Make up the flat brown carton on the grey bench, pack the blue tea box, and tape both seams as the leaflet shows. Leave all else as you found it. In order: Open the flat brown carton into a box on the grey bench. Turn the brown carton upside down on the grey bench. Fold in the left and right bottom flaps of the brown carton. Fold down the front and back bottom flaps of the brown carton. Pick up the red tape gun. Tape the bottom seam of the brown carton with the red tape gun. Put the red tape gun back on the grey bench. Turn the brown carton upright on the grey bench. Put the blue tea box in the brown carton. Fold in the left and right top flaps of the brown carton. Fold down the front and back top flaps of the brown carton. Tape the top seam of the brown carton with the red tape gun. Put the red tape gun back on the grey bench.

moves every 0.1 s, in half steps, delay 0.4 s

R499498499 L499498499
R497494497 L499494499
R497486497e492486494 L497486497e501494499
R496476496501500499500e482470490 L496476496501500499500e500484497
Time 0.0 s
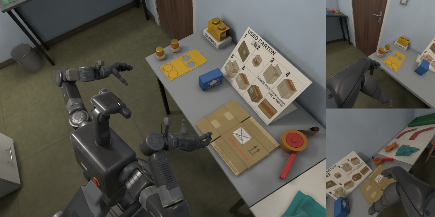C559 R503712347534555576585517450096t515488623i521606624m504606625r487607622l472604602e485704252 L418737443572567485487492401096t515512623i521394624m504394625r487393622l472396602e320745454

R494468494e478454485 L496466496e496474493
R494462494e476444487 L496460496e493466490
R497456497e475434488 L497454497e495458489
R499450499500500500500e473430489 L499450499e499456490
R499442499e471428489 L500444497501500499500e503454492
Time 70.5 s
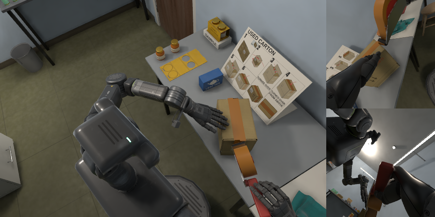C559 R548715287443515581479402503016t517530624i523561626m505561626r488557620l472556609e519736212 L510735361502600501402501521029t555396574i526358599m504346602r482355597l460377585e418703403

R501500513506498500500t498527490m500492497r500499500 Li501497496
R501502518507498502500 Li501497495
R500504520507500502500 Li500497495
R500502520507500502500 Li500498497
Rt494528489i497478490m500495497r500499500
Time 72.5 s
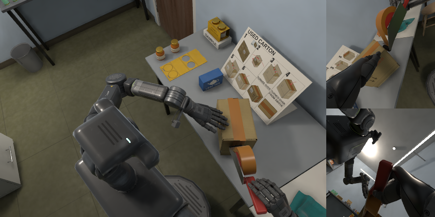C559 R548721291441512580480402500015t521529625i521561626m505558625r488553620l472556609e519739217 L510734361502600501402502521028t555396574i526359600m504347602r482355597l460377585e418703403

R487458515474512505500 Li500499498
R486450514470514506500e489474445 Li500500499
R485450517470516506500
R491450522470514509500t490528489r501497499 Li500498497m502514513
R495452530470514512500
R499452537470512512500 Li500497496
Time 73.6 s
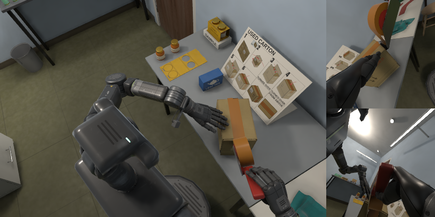C559 R545705299452543577493411545017t512529624i521559626m505561626r487557622l472556609e524726198 L510734361502600501402502521028t555396574i527359600m505347602r482355597l460377585e418703403

R548486495487502469500t501529490m499495498r501491496 L503500500m501514513
R585526549494500448500 L510490502i500498498
R604546575497500436500 L517486503m502511511
R600552573499500435500e582464546 L517482503
R590560566499500435500t502529490m500494498e561486550 L513476502i501498497
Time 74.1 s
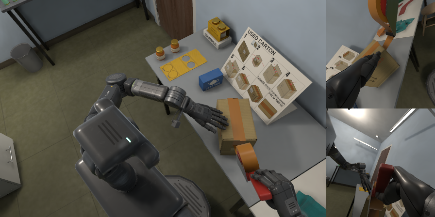C559 R546692290455560566496424565017t510528624i521559626m506561626r487557622l472556609e529710186 L510734360502600501402501521029t555396574i526357598m504347602r482355597l460377585e418703403

R578572558499498435500e543514556 L508468500m500506505
R568582554501496438500 L504460499m499499499
R561594550501496441500 L499456499m499489490
R555602547500494442500t503529490r502491496 L494446500i500498498m499487488
R553606547499494441500 L487440501m499491491
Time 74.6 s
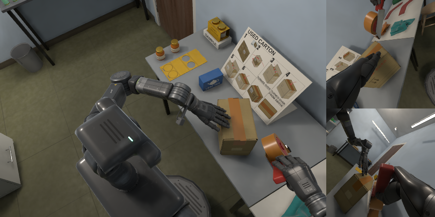C559 R572706306494578563457441569017t511528624i521559626m504561626r486557622l472556609e550702199 L513729361497600501402497521024t555396574i527356596m506359614r482355597l460377585e425701404

R553608547499494441500 L483434500m499496496
R551606545501494441500 L479434501
R551606545501492441500e490544554 L479432501i500501500m500499499
R543602539498494449500e492536552 L482442501i500501501
R525590523492496474500e495526544 L489466500i500501501
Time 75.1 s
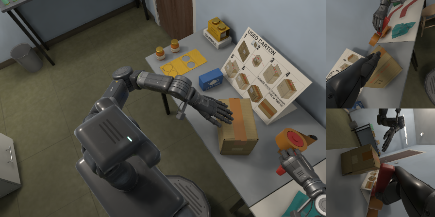C559 R588729317526574562433467566017t513528625i521559626m504561626r487557622l472556609e551713211 L513718361497600501402497522030t555396574i527355596m505348604r482355597l460377585e428696405

R505578509490498496500t503529490 Li500501501
R497570503490500507500
R494564503491500508500
R496552501493500507500
R494544500t504529490m500494497r501490495
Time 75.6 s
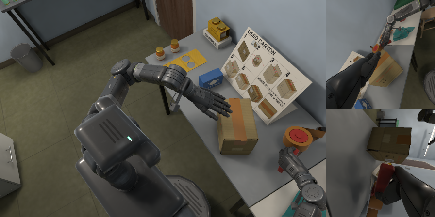C559 R601757327550561562422499563017t513528625i521559626m504561626r487557622l472556609e549723225 L509704361497600501402497522030t555396574i527356596m504346602r482355597l460377585e430689407

R497534500
R497526500499500501500r501494497
hold
R497504500496500501500t500518495i499489496m500498500r501498499
Rt499503499i500498499m500500501r500500501
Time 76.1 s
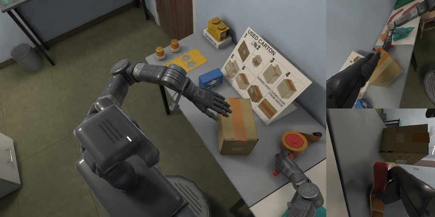C559 R601771327546567558422499563017t515528625i521559626m504560625r487555620l472556609e548726230 L509704361497600501402497522030t555396574i527357597m504346602r482355597l460377585e430689407

Rt499499500i500501500m500501500r500501501l500501500
Rt499499500i500501500m500502500r500502501l500502500
R499502499t499499500i500502500m500503500r500504501l500503500
Rt500498500i500502500m500503500r499505501l500503500
Rt500495499i500508499m500507499r500510501l499510500
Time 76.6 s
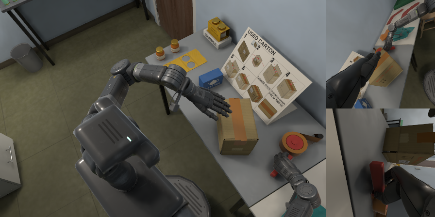C559 R601773327547567557422500563019t516526625i521561626m504560626r487553619l472556609e548726231 L509704361497600501402497522030t555396574i527357597m504346602r482355597l460377585e430689407

Rt500491499i500514499m500512500r500517501l500515500
Rt500489499i500516499m500515500r501524501l498518500
Rt499493500i500510500r501517501l500513500
Rm500506500r500508501l501508500
Rr500501500l502504500
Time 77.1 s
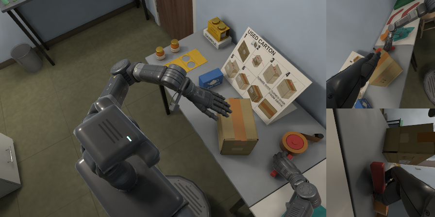C559 R601774327546568557422500563029t516522625i521567625m504566625r487561620l472564609e548726231 L509704361497600501402497522030t555396574i527357597m504346602r482355597l460377585e430689407

hold
Rl500501500
hold
hold
R500484500
R500454500
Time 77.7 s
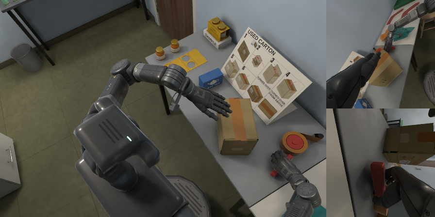C559 R601774327546568557422500563050t515514624i521579625m504579625r487580621l472582609e548726231 L509704361497600501402497522030t555396574i527357597m504346602r482355597l460377585e430689407

R497424500
R497412500
R497424500
R497456500
hold
hold
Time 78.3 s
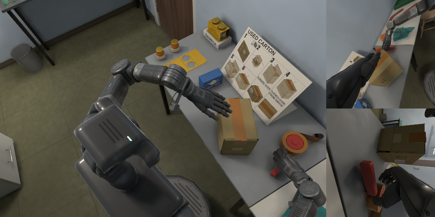C559 R601762327546568557422500563050t515514624i521579625m504579625r487580621l472582609e550723227 L509704361497600501402497522030t555396574i527357597m504346602r482355597l460377585e430689407

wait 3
L497498503
hold
hold
L497498500
hold
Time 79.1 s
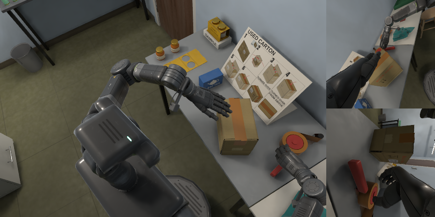C559 R601757327546568557422500563050t515514624i521579625m504579625r487580621l472582609e552721226 L509704361497600501402497522030t555396574i527357597m504346602r482355597l460377585e430689407

hold
Rt502501500i500502500
Rt524514500i501512500m500509502r500502501
Rt548536489i503540491m500528502r499516501l498507499
Rt552557472i504549482m500551494r497541494l494518495
Rt527567457i504544477m500561478r496555480l490530485
Rt494560458i502523484m500544476r496545477l491531480
Rt489534474i501510492
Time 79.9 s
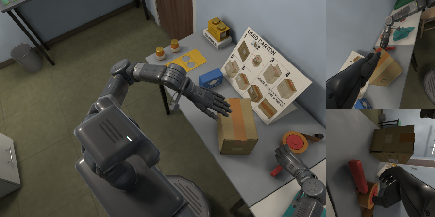C559 R601757327546568557422500563051t528520625i522587626m504584627r487582622l472582609e552721226 L509704361497600501402497522030t555396574i527357597m504346602r482355597l460377585e429689407

Rt486516489i501507492m500507492r499509491
Rt492504499l499505495 L497498500
R497488500500502508500r500502498 L498496504496496498500
R493468504499512531500 L504488513485484495500
R490448507500520552500l499501498 L508482520475472494500
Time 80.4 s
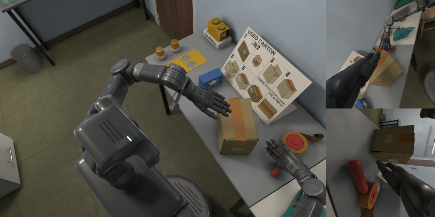C559 R600757327546568557422500563029t563600576i526638603m504650606r482642601l462618591e552721226 L509704361497600501402497522030t555396574i527357597m504346602r482355597l460377585e429689407

R487440510500524561500l499501498 L508480523470466492500
R487442510499524562500 L509480524469464491500
R488442508500524564500l500501499 L511480523469464491500
R487442507501524562500e515484507 L509480521470466492500
R487444507501524562500l500502498 L508480520470466492500
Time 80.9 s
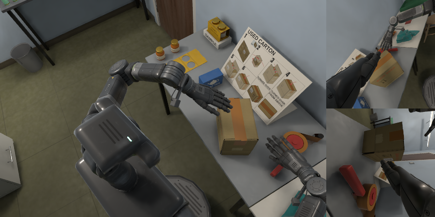C559 R599750328533578553431482570029t555604574i527643596m504653602r482645597l460623586e554719228 L511702363501599489400502509030t555396574i527357597m504346602r482355597l460377585e425690407

R487444507500524564500l500502498 L509480521469466491500
R487444507500524564500 L508482523469466491500
R487444507499524562500 L508484520468466492500
R484448507500524561500 L508486520470466492500
R483448508500524561500l500499500 L508488520470466492500
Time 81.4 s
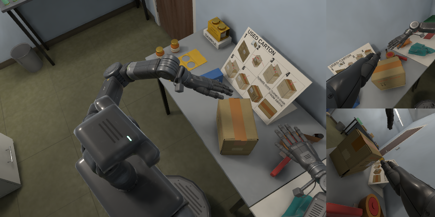C559 R595737330497587549466453581029t555604574i527643596m504653602r482645597l460623585e558715231 L514697368516592465403508476030t555396574i527357597m504346602r482355597l460377585e418693407

R481450509500524564500 L508490520469466491500
R478450512500526564500l500499501 L509490519468468489500e479512495
R474454516499528559500e498494477 L509494519468468489500e479514492
R471454519497530558500e499488470 L508496520468468489500e482520490
R468452522494532558500 L508496520466468488500
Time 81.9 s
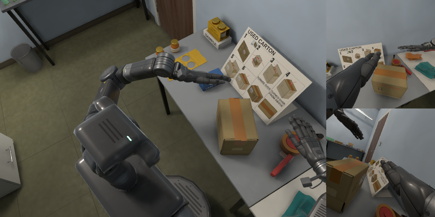C559 R590723332461576552512448585029t555604574i527643596m504653602r482645597l460623584e558714230 L518693374536578449415504447030t555396574i527357597m504346602r482355597l460377585e413697405

R466456522492534558500 L509498519468470486500
R463456525493534556500 L511498517468470486500
R461456526493534556500 L510502516469470488500
R460458527494532555500 L510502516469472488500
R461460526495530552500e510484499 L510502516469474488500
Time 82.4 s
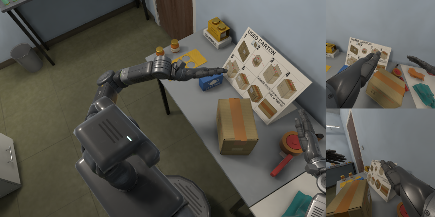C559 R583711337443552563556470577029t555604574i527643596m504653602r482645597l460623585e559711222 L521691379558557442434493426030t555396574i527357597m504346602r482355597l460377585e409702402

R458460529493532554500e501512518 L510502516469472488500
R457460530492534558500e498528538 L510502516468470489500
R457456530492536558500e499532551 L510502516466470488500
R461458529493534554500 L511502514469472488500
R476470518496522534500 L508502509482482492500
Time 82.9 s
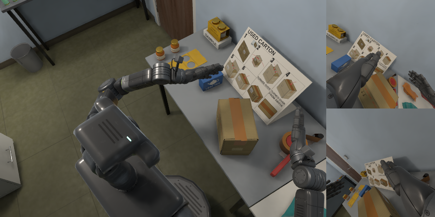C559 R573700344443530577581508558029t555604574i527643596m504653602r482645597l460623585e561706220 L525691383577534447452477415030t555396574i527357597m504346602r482355597l460377585e409711397

R490488507498508516500 L503498503492492497500
hold
hold
hold
hold
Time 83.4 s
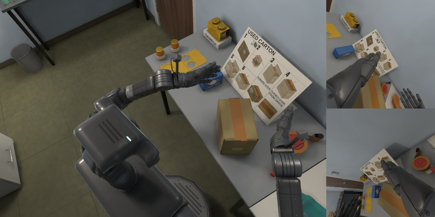C559 R565691351455514588583544535029t555604574i527643596m504653602r482645598l460623585e561711231 L528691387590516459468461414030t555396574i527357597m504346602r482355597l460377585e413719392

hold
B499504495
B499512486
B498522475
B497531465
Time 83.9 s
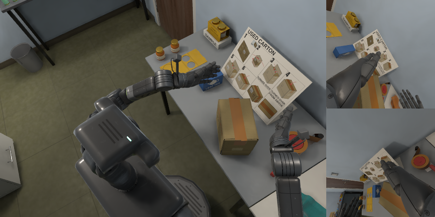C559 R565691351455514588582545535029t555604574i527643596m504653602r482645598l460623585e561711231 L528691387590516459468460414030t555396574i527357597m504346602r482355597l460377585e413719392

B496538457
B496545449
B496551441
B497556435
B497560430
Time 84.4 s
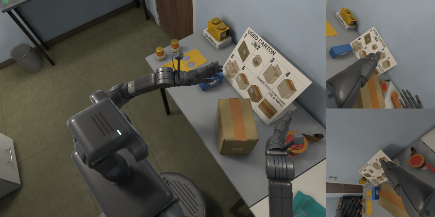C559 R561691348464514592585545527029t555604574i527643596m504653602r482645598l460623585e546711229 L528691388585516450459460418030t555396574i527357597m504346602r482355597l460377585e414719404

B496563427
B496565426
B496566424
L500500503 B497564425
B497562428
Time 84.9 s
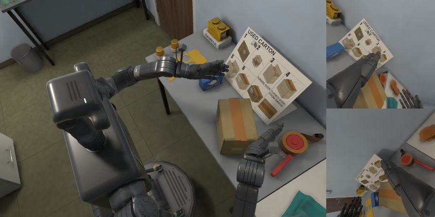C559 R552691342488514598589545505029t555604574i527643596m504653602r482645598l460623585e508711231 L530691389570516431440460430030t555396574i527357597m504346602r482355597l460377585e424719433

B497559432
B496555436
B496549443
B496544450
B497536459
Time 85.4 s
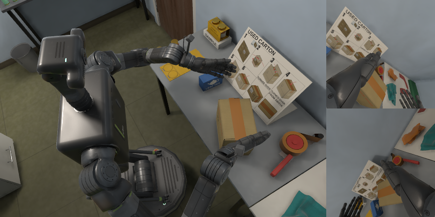C559 R541691339515514598587545480029t555604574i527643596m504653602r482645598l460623585e468711244 L533691390549516414423461449030t555396574i527357597m504346602r482355597l460377585e443719462

B497528467
B498520477
B499511488
hold
hold
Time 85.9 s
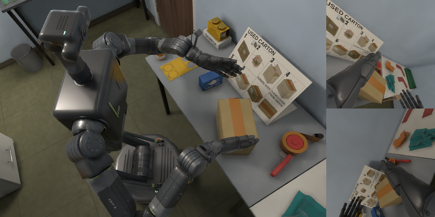C559 R534690339531514594583545466029t555604574i527643596m504653602r482645598l460623585e447711256 L534691391534516407416460463030t555396574i527357597m504346602r482355597l460377585e456719475

hold
hold
hold
R497552511496504490500 L497552500499500493500
R498606516493506479500 L496606493498502486500
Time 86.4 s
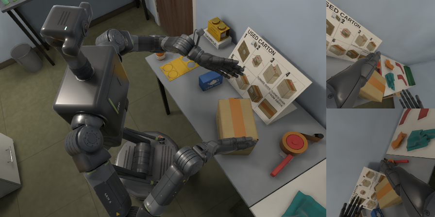C559 R533691338534514593582545463029t555604574i527643596m504653602r482645598l460623585e442711260 L535691390531516406415460465030t555396574i527357597m504346602r482355597l460377585e460719478

R495634518494508476500 L493634487498502483500
R494626517494508476500 L492626488496502482500e417550488
R495616515495504477500 L493616490498500483500e427544481
R497610514498500480500 L495610491500498483500e434542469
R498604513500496483500 L496602490500496483500e439542459
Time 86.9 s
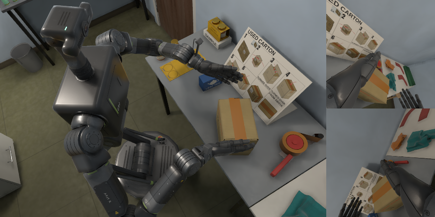C559 R533708341539513591585534459029t555604574i527643596m504653602r482645598l460623585e433721265 L535708389531513406412467467030t556396574i527357597m504346602r482355597l460377585e449728477

R498596513499496484500 L496594490499496482500e446538455
R500594511499496484500 L496592493499496482500
R500588511499496484500 L496588493500496483500
R501556507 L497556494
R500520503 L499520499500498497500
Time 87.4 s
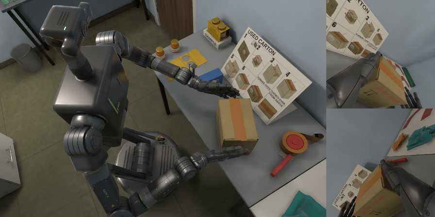C559 R532735344540508591590518459029t555604574i527643596m504653602r482645598l460623585e423732273 L533735386533507406408481466030t556396574i527357597m504346602r482355597l460377585e433738469

R500498500501500499500 L501500501
hold
R500498500500500500500 L500498500
hold
hold
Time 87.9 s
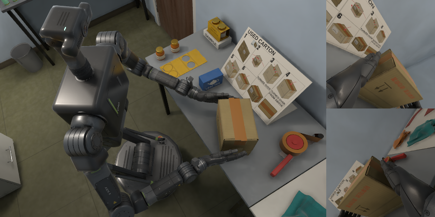C559 R532747346539505592591511461029t555604574i527643596m504653602r482645598l460623585e423734276 L533747385536504407407489464030t556396574i527357597m504346602r482355597l460377585e427742462

L503498500
hold
L501498499
hold
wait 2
R501498516 L500498486
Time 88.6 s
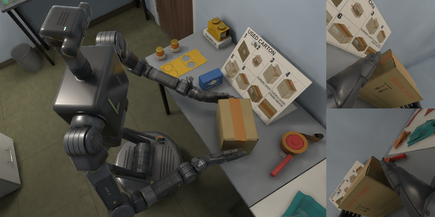C559 R532747346539505592591511461029t555604574i527643596m504653602r482645598l460623585e423734276 L533747385536505407407488464030t556396574i527357597m504346602r482355597l460377585e427742462

R502498531 L499498470
R502498540 L498498460500498500500
R502500537 L498500463
R501500524500498500500 L499500476
Ri500499501r500501499 Lm500500499r500500499
Ri500499502 Lm500501501l500501501
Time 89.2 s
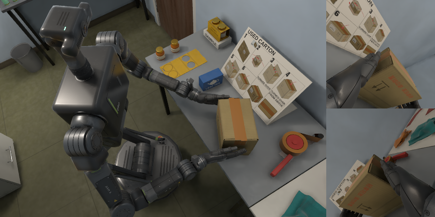C559 R532747351539505592591511461029t555604574i527643596m504653602r482645598l460623585e423737280 L533747380536504407408488464030t556396574i527357597m504346602r482355597l460377585e427744457

R501494507501498504500i500499502m500497504 L500494497499502501500t498499500m500502502r500502502
R503474506501498516500r500499501 L503474497500504514500i499502502m500503503l500501500
R503452506504500530500i500497503m500496505r500498502 L506450497499504528500t500500501i499502503m500504504
R506444506502500537500i500497504m500495506e530480474 L507442496500504538500t501500500r500502503e564474547
R506452506502500540500r500499501e542474474 L507452496500506541500i500502503m500503504r500502503l501500500e570470541
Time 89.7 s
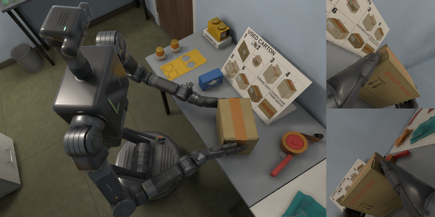C559 R533747353539505592591511461032t555604574i527645594m504656599r482647595l460623585e423738283 L533747378538505407408488462031t555396574i527355595m504345599r482354595l460377585e426745453

R507462507502498540500i500497504m500496505r500497502e550472477 L510462496499506540500r500503503l501499499e571470531
R508466506505498540500i500498502r500497502 L511468495499506540500l500499500
R508472506505498540500i500497503m501496504 L511472495500506538500m501504504
R508476506503498538500i500498502m501497503r500497503 L511474495500506538500m501504505r501503503l500501501
R511480506503498538500i500497503m501496504r500496504 L513480493500506541500r501503504l500501501
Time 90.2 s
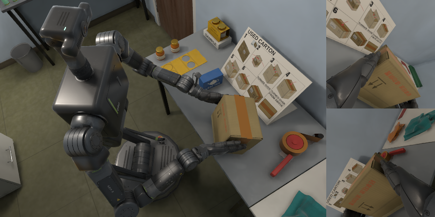C559 R534737353538516591582538458031t555604574i527644596m504655600r482646596l460623585e430734279 L535737378533516407416461463030t555396574i526356596m504346600r482354597l460377585e439740461

R513484507505498540500m501495505r500497504 L513484493500506541500i501502502
R514490506505498540500 L514488492499506540500
R513492507505498540500m501495505r500498503 L516492493499506540500
R514498506505498540500m501495506r500497504 L517496492499506540500
R515502507508500540500m501494506r500497503 L517502492500506538500
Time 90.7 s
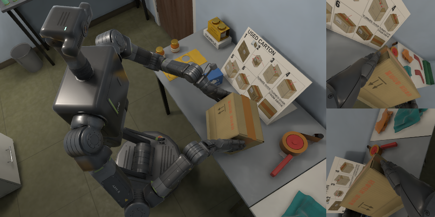C559 R537732353533527591564564458030t555604574i527643597m504654601r482644597l460623585e443728278 L539732378525527407433435463030t555396574i527356597m504346601r482355597l460377585e455734462

R515508507508500540500i499498503r500498502 L517506492499506540500e551468479
R517510506508500540500m500495505r500499502 L517510492499506540500i500502503
R517514506508498540500i499499502r500499501 L517514492499504540500
R517518506508500540500 L519518491499504540500
R517524506506500538500i500498503r500499501 L519524491499504540500i499502502r500504504
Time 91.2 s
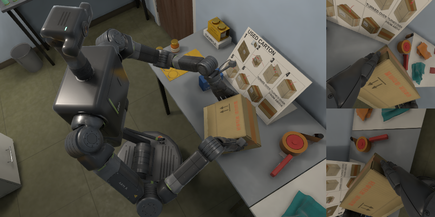C559 R541733352524535591537583458029t555604574i527643597m505653602r482644598l460623585e456722282 L543734378512535407458417463030t555396574i527356596m505346601r483355597l460377585e469726457

R517528506508500537500i500496504m501494507 L519526491500504538500
R517530506509500533500i499495505 L516530490499504534500
R514532506508502528500i500499501 L512532489498502530500i500501501r500503504
R508534509505500520500i500500499m500495505 L507534490497500520500i500502502m500504504
R503532506505500511500i500501498m500496505r500501499 L504530493497500511500m500504504
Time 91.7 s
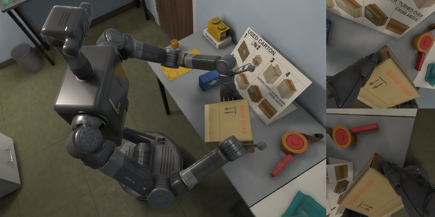C559 R546740352511539591506591460029t555604574i527643598m504653602r482644598l460623585e467716290 L548740378496539408488409461030t555396574i527356597m504346602r483355597l460377585e479719449

R495520491504500502500m500496505 L498518510496500501500i500503503r500503503
R489506477504500493500i499500498m500496504 L497504525493500493500m500504504r500504504
R482502473502500482500i499501497m500499501e466518461 L491500531493498481500i500502502r500502502
R481502477501500475500i500503496 L487502527495498474500i500499499m500499499r500499498
R478502488499500467500m500504496 L481502515497500467500i500498498m500497497r500497497
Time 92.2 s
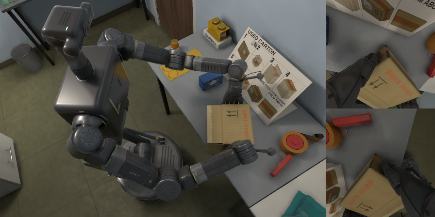C559 R548748351506539592492592461028t555604574i527641600m505652604r482645598l460623585e471714295 L550748378489539409502408461029t555396574i527357597m504347602r482356599l460377585e483716443

R479502495497500465500m500503496 L479502509497500465500r500497497
R477502499497500462500 L477502505495500463500
R477502499497500462500 L477502505495500463500
R477504499498502463500 L480504505495500463500
R479504498498502463500 L479504507495500463500
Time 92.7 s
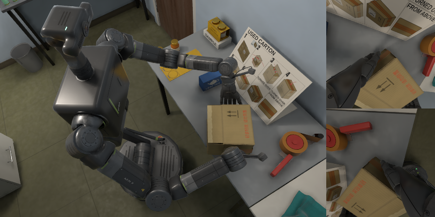C559 R544749347514537592513591461028t555604574i526641601m505652603r482645598l460623585e460720285 L547749383498537407480409464029t555396574i527357597m504347603r482355598l460377585e473723453

R479504501497500462500 L479504504495500463500
R479504501495500463500 L479506504495498463500e444522528
R480508502495500463500 L480508502495500463500
R482510501498500463500 L480510502495500463500
R483512502497500462500 L484510501495500463500
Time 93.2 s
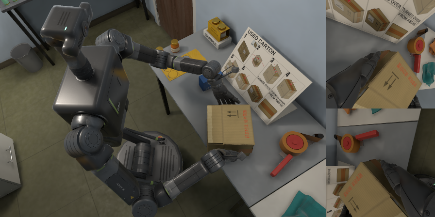C559 R540750346526533591539582459028t555604574i526641601m505653602r482645598l460623585e448726280 L543750384509534406454418466029t555396574i527357597m504347602r482355597l460377585e462730460

R484512504497500462500e450520500 L484514501495500463500
R487516504497500462500e455520505 L486514500497500462500
R487516504498500463500e454520510 L486516500495498463500
R487516504497502465500e456522517 L487516498495498463500
R487516504497502465500 L487518498495500463500
